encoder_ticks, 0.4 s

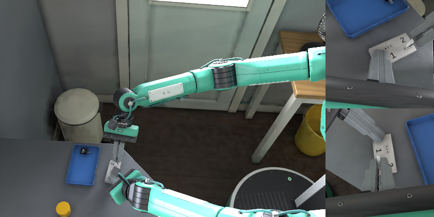R joints 64 15 -48 45 -96 71 -62, 821 -105 53, 18 65 -74, 97 -26 1, 5. L joints 92 3 -134 51 -17 15 -48, 840 -39 30, 48 -57 -67, -77 -64 0, 0. Torso joints 597. Camera 789 406 1079, -12 -57 -82, -99 10 7
2775,2224,1507,2561,955,2859,1346,5,3091,2088,521,2624,1860,2214,1496,0,597

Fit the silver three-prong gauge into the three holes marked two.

2774,2221,1507,2553,956,2857,1339,0,3082,2080,515,2611,1859,2226,1498,0,597
